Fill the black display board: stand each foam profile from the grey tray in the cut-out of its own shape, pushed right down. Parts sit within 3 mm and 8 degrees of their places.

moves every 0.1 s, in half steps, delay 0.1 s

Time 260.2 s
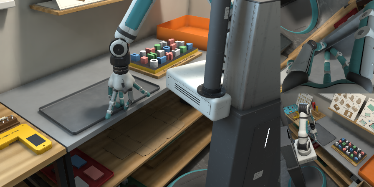C530 R479659502500600500427500569018t500484647i611464631m510514647r490514647l387463629e539513501

Rt500505500m497496500r503496500
Rt500505500m497495500r503496500
Rt500500499m497495500r503496500
Rm496495500r504495500
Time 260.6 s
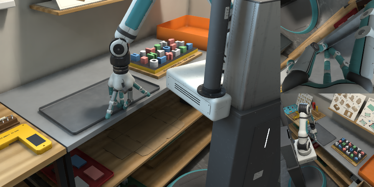C530 R480658502500600500427500569007t500488648i611464631m507509648r493509647l387463629e539513501

Rm495494501r505494501
Rt500506498m495494499r506494499l501500500
Rt500514493i499500501m492491491r508492491l503501503
Rt500521487i496501504m489487485r512487485l505502505
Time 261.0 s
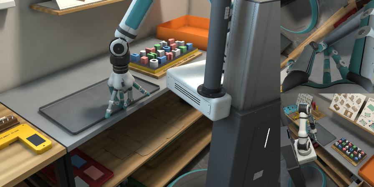C530 R479658502500600500427500569001t500489647i611464631m506503648r494504648l390464631e539513501

Rt500521486i493502506m487487485r513487485l506502505
Rt500520487i493502506m487486486l507503506
Rt500519488i493502505l506502505
Ri495502504m487485486l506502504
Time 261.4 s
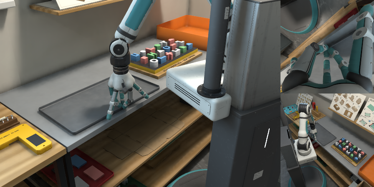C530 R480659502500600500427500569000t500491645i603466637m505505646r494505646l396466637e539513501

R494498506t500518488i496501503l504501502
R489498512i496501503r513485486l502501501
R481498519i499501501l505502503
R472498526l507502504
